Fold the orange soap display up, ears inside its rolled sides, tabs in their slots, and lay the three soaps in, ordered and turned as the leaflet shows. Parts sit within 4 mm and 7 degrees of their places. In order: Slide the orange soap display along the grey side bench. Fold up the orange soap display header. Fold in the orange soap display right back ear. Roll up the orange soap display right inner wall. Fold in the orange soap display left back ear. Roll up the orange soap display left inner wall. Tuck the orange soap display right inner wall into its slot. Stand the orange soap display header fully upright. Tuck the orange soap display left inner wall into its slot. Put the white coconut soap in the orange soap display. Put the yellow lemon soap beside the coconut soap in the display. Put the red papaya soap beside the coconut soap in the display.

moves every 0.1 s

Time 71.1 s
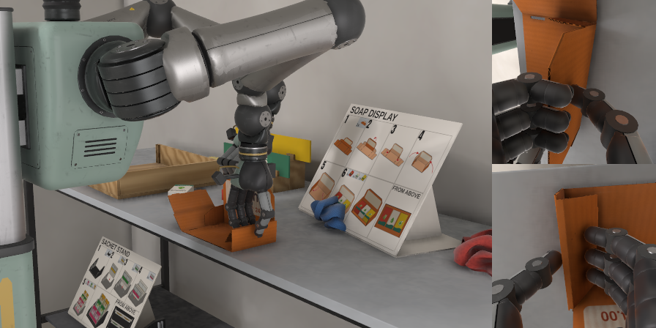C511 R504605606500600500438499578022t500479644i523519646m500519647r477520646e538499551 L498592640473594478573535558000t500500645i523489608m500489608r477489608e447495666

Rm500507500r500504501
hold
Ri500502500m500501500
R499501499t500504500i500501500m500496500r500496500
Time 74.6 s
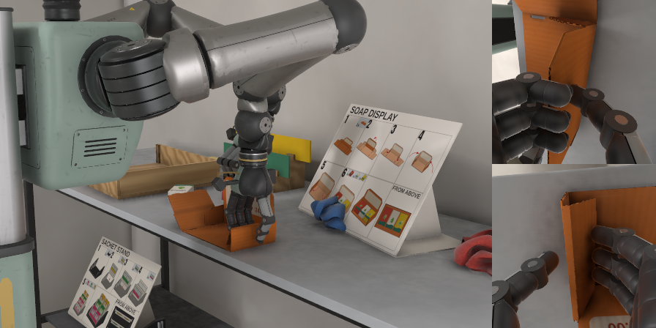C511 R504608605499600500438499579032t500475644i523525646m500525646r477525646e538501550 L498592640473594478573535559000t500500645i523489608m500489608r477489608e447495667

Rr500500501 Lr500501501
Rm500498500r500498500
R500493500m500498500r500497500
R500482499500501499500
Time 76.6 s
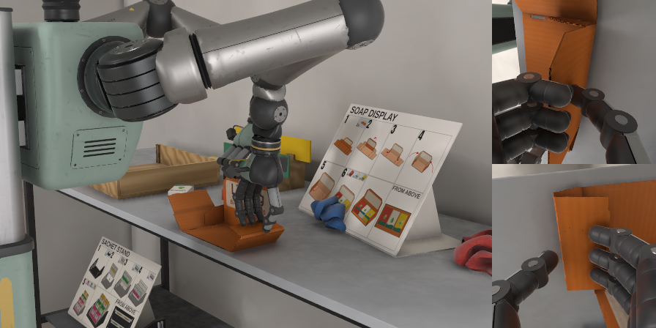C511 R508600600489598514440483578030t500476645i523523647m500523647r477523647e543499533 L498592640473594478573535559000t500500645i523489608m500489608r477489608e447495666

R503505493522500517500i500502501e511531423
R502505495522500517500i500500499
R500505498522500517500i500499500m500499500r500499500
R500504499518500513500 Lm500500501
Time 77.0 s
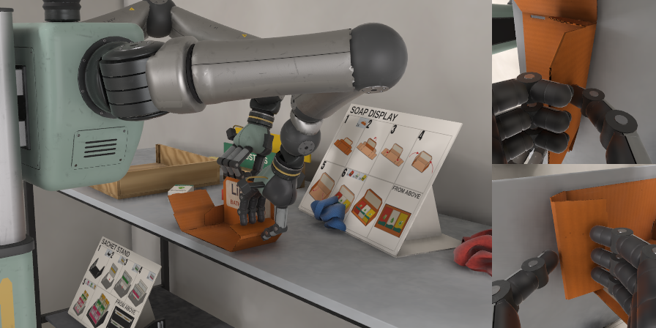C511 R508603599466584543449445567031t500476645i523524647m500524647r477524647e545513501 L498592640473594478573535559000t500500645i523489608m500489608r477489608e447495667

R501503500511501507500
R498501503
R495500506
R492499509496499498500
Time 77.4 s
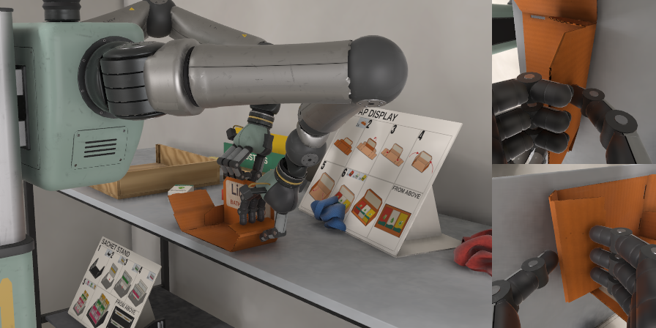C511 R507603601464580548452440564030t500476645i523523647m500523647r477523647e544518496 L498592640473594478573535559000t500500645i523489608m500489608r477489608e447495667

R491498510491499494500
R491498510488500490500
R492498510486500489500e503476553
R493499509485500489500e499474558
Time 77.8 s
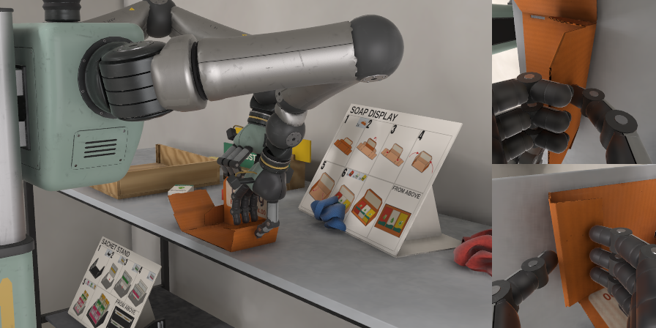C511 R504603605475592532444460573030t500475645i523523647m500523647r477523647e546510514 L498592640473594478573535558000t500500645i523489608m500489608r477489608e447495667

R494499508485500489500
R495500506486500489500
R497502503488500490500
R498504501489500491500
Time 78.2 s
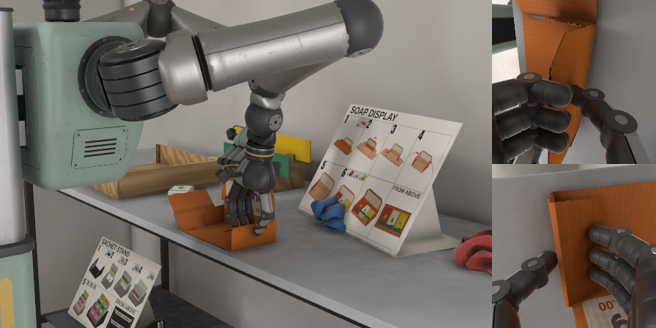C511 R503603606488598515440481578030t500475645i523523647m500523647r477523647e543502536 L498592640473594478573535558000t500500645i523489608m500489608r477489608e447495666

R499504500489500491500
R500504500491500493500
R500503499494500495500
R500502499496500497500
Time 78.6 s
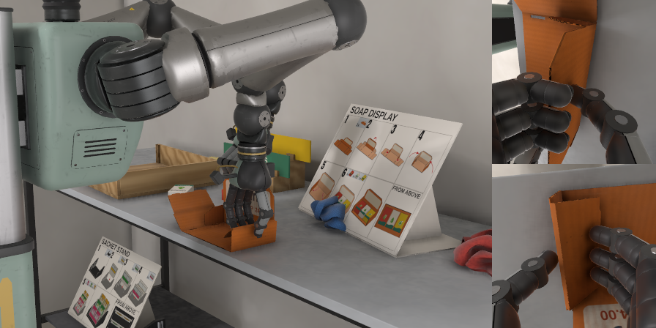C511 R503605606499600502439498579030t500475645i523523647m500523647r477523647e538499549 L498592640473594478573535558000t500500645i523489608m500489608r477489608e447495666

R500501499
Rr500500499
Ri500500499
hold
R499501499t500503500i500499500m500499500
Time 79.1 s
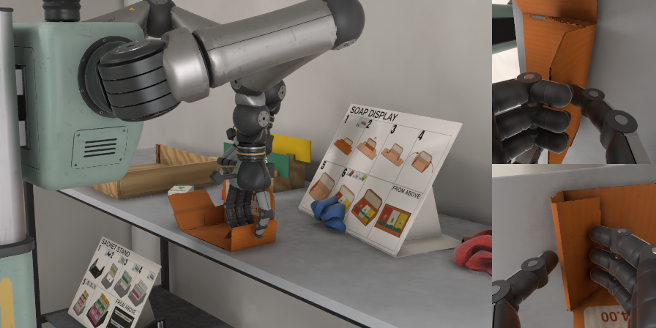C511 R503605606500600500439500579030t500475645i523523647m500523647r477523646e537499551 L498592640473594478573535559000t500500645i523489608m500489608r477489608e447495666

R499502499t500505500i500500501r500501501
R500503500i500501500
R500503500t500505500
R500503500t500505500 Lr500500502
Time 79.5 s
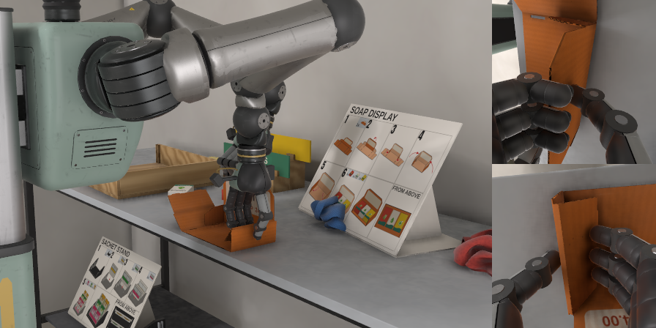C511 R503606606500600500439500579026t500479645i523524647m500523647r477524647e538500551 L498592640473594478573535559000t500500645i523489608m500489608r477489608e447495666

R499502500t500505500
R499502499t500505500
R500501499t500501499r500498499
R500501499t500511495i500494499m500492498r500492498
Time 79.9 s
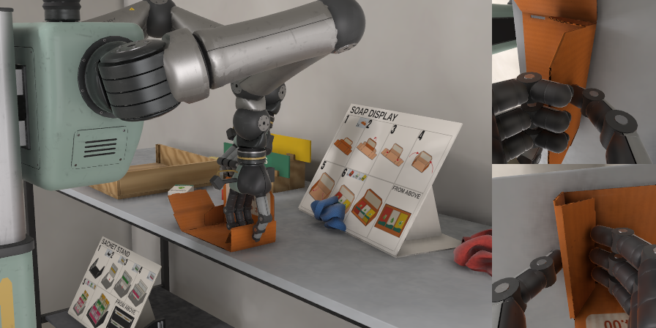C511 R503607606500600500439500579022t500484645i523524646m500523647r477524647e538501551 L498592640473594478573535559000t500500645i523489608m500489608r477489608e447495667

R500501499t500522488i500487496m500485495r500486495
Rt500529483i500483494m500481493r500482494e499498501
R500499499t500525485r500487495
R499498501t500522487i500490497m500489496r500490497 Lr500500501
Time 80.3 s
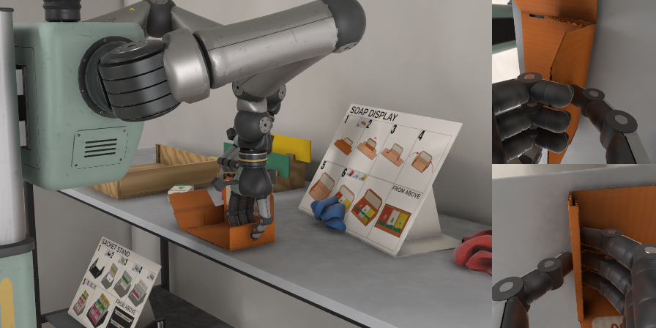C511 R504608605500600500439500579001t500493640i523513643m500512644r477512643e538500551 L498592640473594478573535559000t500500645i523489608m500489608r477489608e447495667

R499499501t500521489m500490497 Li500500501m500499501
Ri500491498r500491497
R500499501i500490497m500489497r500490497
R500500501t500521488i500489496m500488496r500489496 Lt500498498m500500501
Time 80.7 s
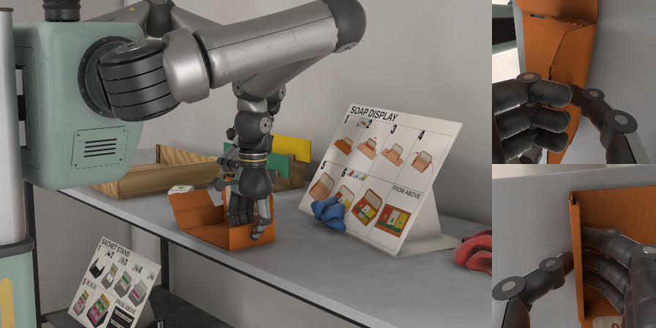C511 R504608605500600500439500579001t500494641i523513644m500512644r477512644e538500550 L498592640473594478573535559000t500500645i523489608m500489608r477488608e447495667

Rt500522487i500488495r500488496
hold
R500501501 Lt500498499r500501501
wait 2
Lt500498500i500501501m500501501
hold
R500501500t500521488i500487495r500488495
hold
Lr500502501
hold
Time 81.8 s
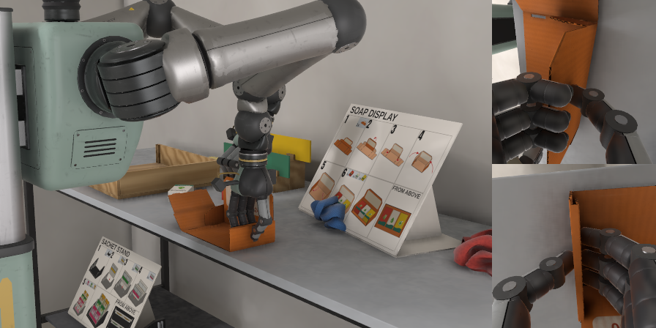C511 R504608605500600500439500579001t500494642i523512644m500512645r477512644e538500550 L498592640473594478573535558000t500500645i523489608m500489608r477489609e447495666

R500503500
R500504500i500486494r500487495
hold
Li500501500r500501500
hold
Lm500501500
Rt500511495i500493497m500494499r500493498
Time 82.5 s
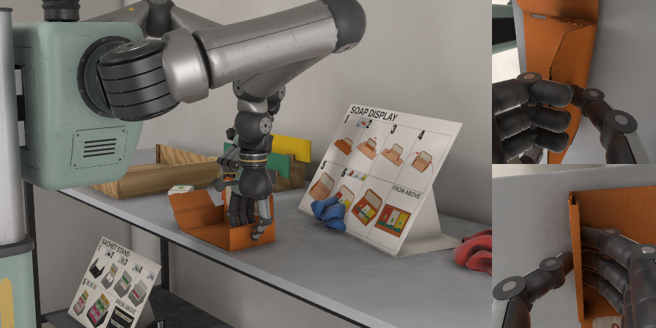C511 R504608605500600500439500579000t500494642i523512644m500512645r477512644e538501550 L498592640473594478573535558000t500500645i523489608m500489608r477489608e447495667

Rt500499500i500499500m500499500r500499500
Ri500501500m500501500r500501500
hold
Rt500500499i500501500m500501500r500501500
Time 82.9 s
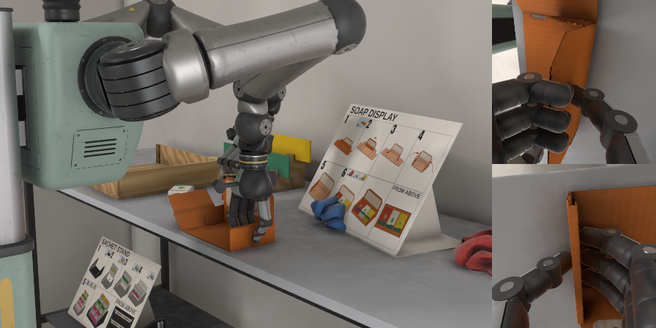C511 R504609605500600500439500579004t500491642i523513644m500513645r477513644e538501550 L498592640473594478573535558000t500500645i523489608m500489608r477489608e447495666

Ri500501500m500501500r500501500
Rt500495500i500505500m500505500r500505500 Li500500501
Rt500485502i500510501m500510501r500512501
Rt500482502i500510501
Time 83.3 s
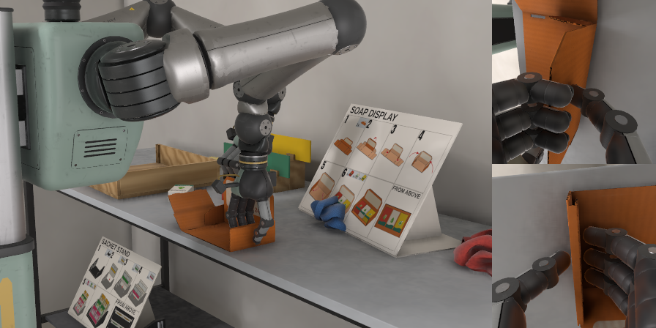C511 R504609605500600500439500579012t500488642i523517645m500517645r477517645e538501551 L498592640473594478573535558000t500500645i523489608m500489608r477489608e447495666

Rt500487502i500507502r500507502 Lm500500501
Rt500494501
Ri500500501m500500501r500499501
R500499499t500500501
R500498499
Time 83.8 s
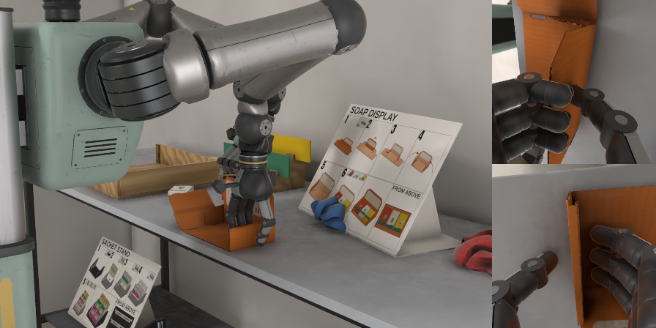C511 R504609605500600500439500579030t500476644i523524646m500523647r477524646e538501551 L498592640473594478573535558000t500500645i523489608m500489608r477489608e447495666

hold
R499498500
R499498500
hold
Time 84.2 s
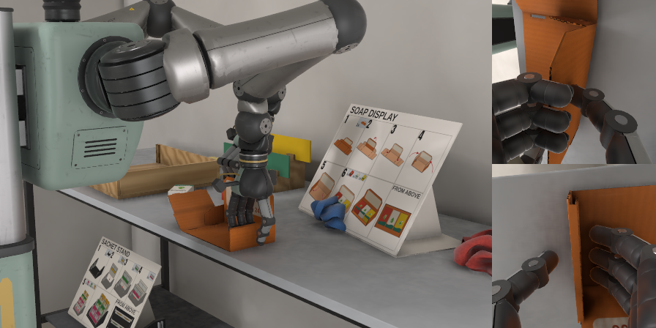C511 R504609605500600500439500579029t500476645i523523646m500523647r477523646e538501550 L498592640473594478573535558000t500500645i523489608m500489608r477489608e447495666

hold
R500491499
R500482499
R499478499
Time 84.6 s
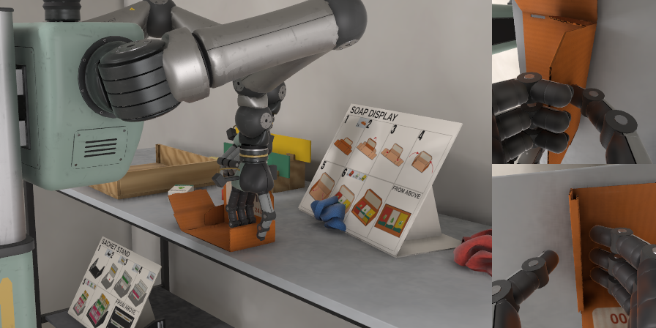C511 R504605604500600500439500579029t500476645i523523646m500523647r477523646e538498549 L498592640473594478573535558000t500500645i523489608m500489608r477489608e447495666

R499479500 Lt500499500
R502483497 Li500500501
R505488494
R506493491500501500500
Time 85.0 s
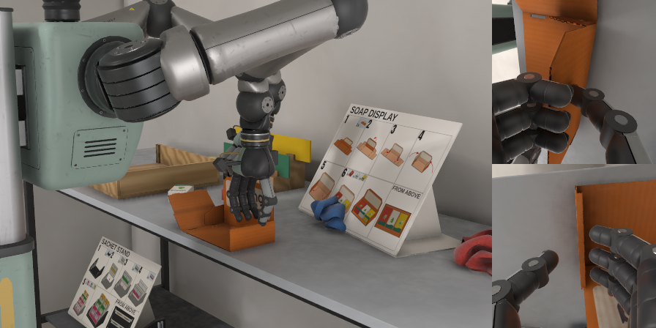C511 R505598604500600500439500579029t500476645i523523646m500523647r477523646e538494545 L498592640473594478573535558000t500500645i523489608m500489608r477489608e447495666

R506498490e502497490
R504503493
R501507497
R500509499 Lr500501501
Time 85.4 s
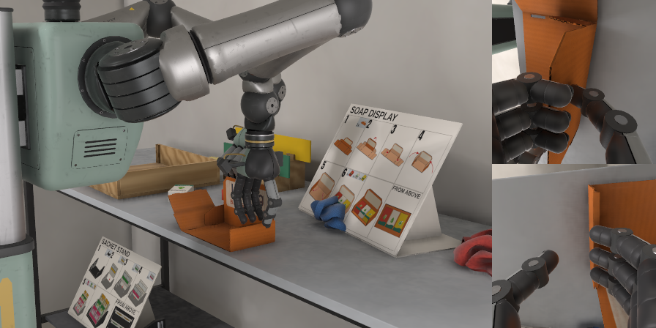C511 R507598600500600500440500580029t500476645i523523646m500523647r477523646e539494542 L498592640473594478573535558000t500500645i523489608m500489608r477489608e447495666

R499507500
R499504500m500501500
hold
Rr500502501
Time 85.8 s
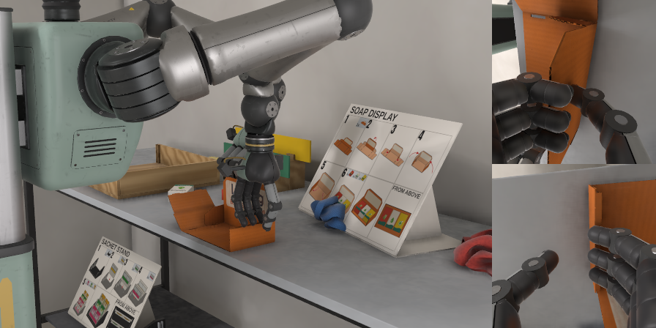C511 R507600600500600501440499580028t500476645i523522646m500521646r477522646e539495542 L498592640473594478573535558000t500500645i523489608m500489608r477489608e447495667

Ri500502501m500503501
R499501500t500502500i500500501m500500501r500500501
R499487500t500502499i500501500r500501500 Lt500499499
R499472501499497500500t500508497i500497499m500497499r500497499
R499465506499486500500t500515495i500493498m500492498r500493498
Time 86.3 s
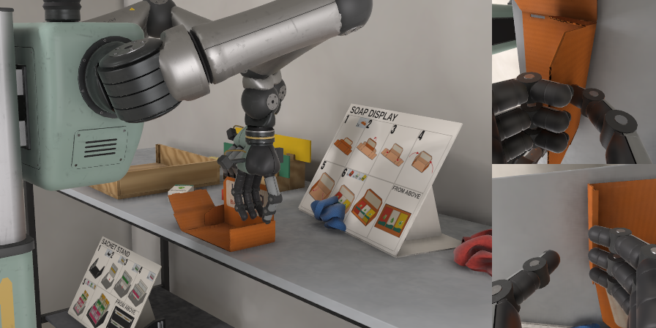C511 R507594601500600500439500579026t500478644i523522646m500521647r477522646e538492541 L498592640473594478573535558000t500500645i523489608m500489608r477489608e447495666

R499466511500474500500t500516494i500492498m500491497r500492498e489476502
R499472515500465500500t500497502i500500501m500501501r500500501e488477506
R500477517500459500500e487481510
R502483517500457500500
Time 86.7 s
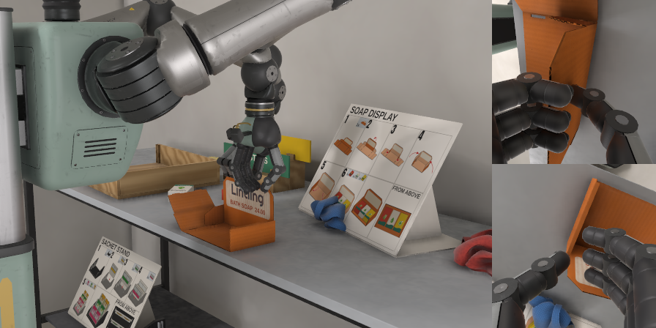C511 R507581607500600500408500540015t500484643i523518646m500517646r477518646e533482543 L498592640473594478573535558000t500500645i523489608m500489608r477489608e447495666

R503488517500456500500
R504492517500456500500 Lt500498500
R506495517500456500500e489491513
R506497517500456500500e489491513
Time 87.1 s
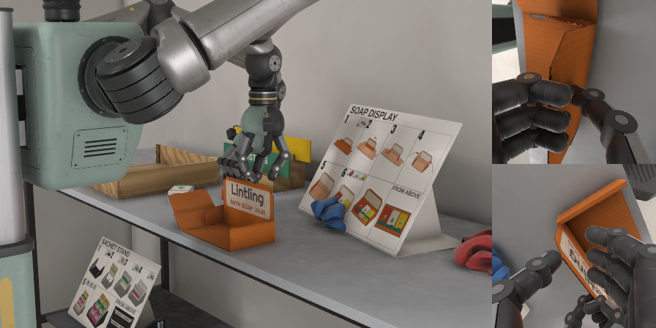C511 R509578614500600500403500475023t500479645i523520646m500520647r477519646e529478548 L498592640473594478573535558000t500500645i523489608m500489608r477489608e447495666

R506499515500460500500e490493513
R504507509501475500500
R501514503501492500500
R499518499 Lt500498499
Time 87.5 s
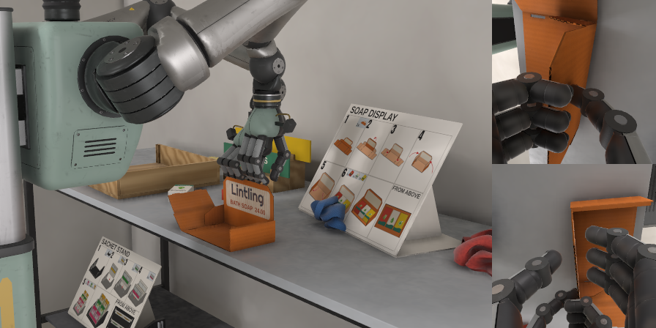C511 R511580619500600500420500440023t500479645i523520646m500520647r477519646e527477552 L498592640473594478573535558000t500500645i523489608m500489608r477489608e447495666

R499518499
R499511499
hold
Lt500499499
